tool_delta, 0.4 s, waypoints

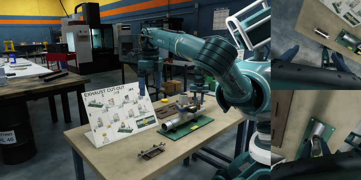R 392 446 1176, 1 100 0, 97 -1 -24, 29. L 55 219 751, 0 100 0, 60 0 80, 110. Base. Camera 554, -1 28 96, 100 4 0

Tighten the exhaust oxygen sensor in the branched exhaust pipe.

R500500500500500399500 L500500500 B500500500
